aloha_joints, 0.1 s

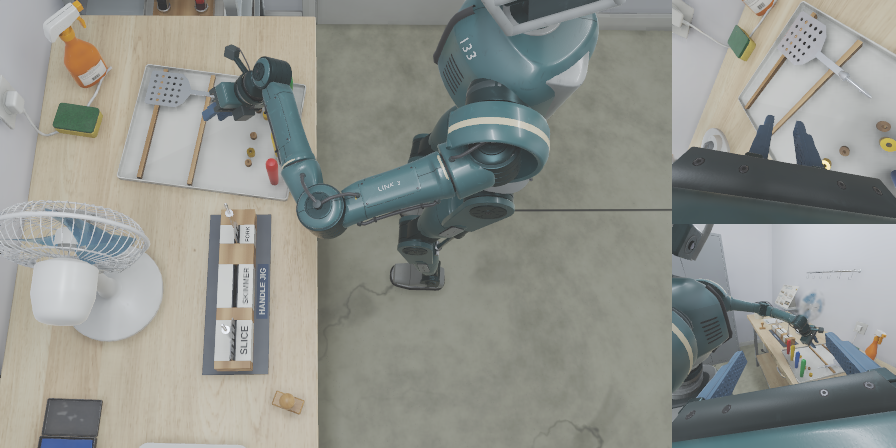R joints -6 46 53 127 -40 85 -49, 275 -286 1283, 28 96 -7, 93 -25 27, 110. L joints 73 28 -83 93 -145 80 8, 602 120 1016, 64 12 -76, -64 -47 -61, 28. Torso joints 487. Base. Camera 267 732 2235, 3 -32 -95, -99 -17 3
[1.270, 0.484, -1.441, 1.620, -2.523, 1.402, 0.142, 0.25, -0.106, 0.795, 0.928, 2.215, -0.703, 1.491, -0.858, 1.00, 0.487, 0.000, 0.000, 0.000]

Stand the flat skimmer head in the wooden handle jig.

[1.241, 0.415, -1.405, 1.537, -2.551, 1.386, 0.259, 0.25, -0.106, 0.795, 0.928, 2.214, -0.703, 1.491, -0.858, 1.00, 0.487, 0.000, 0.000, 0.000]
